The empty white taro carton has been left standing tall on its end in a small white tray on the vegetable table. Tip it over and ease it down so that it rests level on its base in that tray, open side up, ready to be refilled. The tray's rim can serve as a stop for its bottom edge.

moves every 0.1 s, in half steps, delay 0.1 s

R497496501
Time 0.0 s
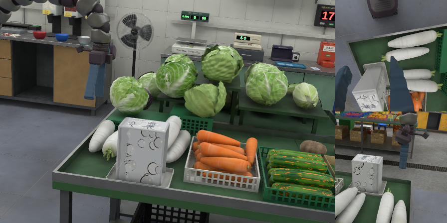C517 R438617663501600500516500599116e384515668

R497494501
R497484501e503488499
R497472501e503474499
R494464498e503466502
R494460501e503456488
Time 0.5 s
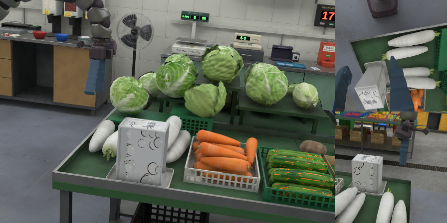C517 R438611663501600500516500599116e384510671

R499444502e499446476
R496438502e499448487
R497448498e502450487
R501452503e502452482
R499454502e503454488
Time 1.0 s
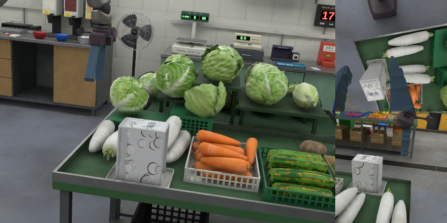C517 R438596663501600501516499599116e384496670

R498454499e503452485
R499452502e503454485
R497450501e502454489
R497456501e503454488
R499466502e506458484
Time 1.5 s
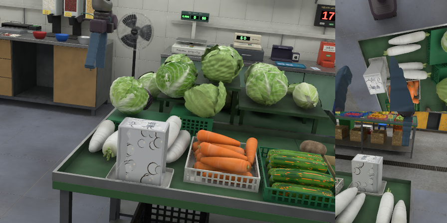C517 R438584663501600501516499599116e384484670

R497480501
R497492501e502490482
Re502494479
Re503494478
Re502494479
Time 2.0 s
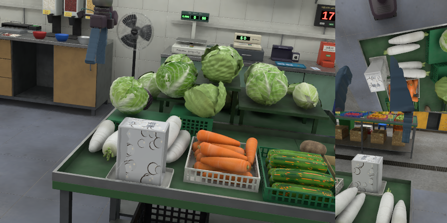C517 R438582663501600500516500599116e384481670

Re502494479
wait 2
R514506490497496493494
R532516478493490488483
R547528466489486483500
R558536459487484477487
R562538457486482474500
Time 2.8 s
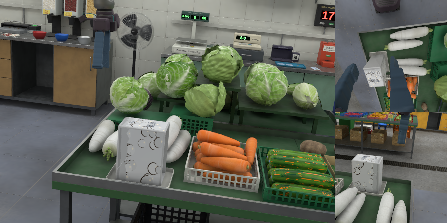C517 R447587658510599495508504600096e387485670

R565534457486480471487
R566532455484480470500
R566534455484482470487
R565534457486482471500
R565532457484482470489
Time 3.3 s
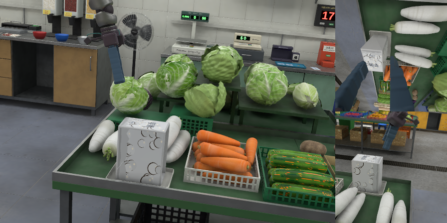C517 R465599646533593487492516598065e390495666

R565534457484482470500
R564536458484480473500
R564534458484480473500
R561530459486482471500
R551528467488486475500
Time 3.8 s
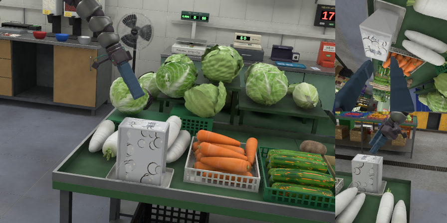C517 R484609634556581485480531593055e396509656

R537518477489490481500
R519504489493494486500
hold
R498494499
hold
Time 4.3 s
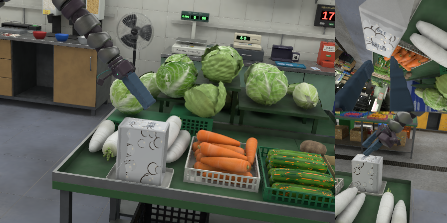C517 R491613630566573484478539589055e397514653

R500496500500500500500
hold
R506506492
R517522471500502500500
R525532459
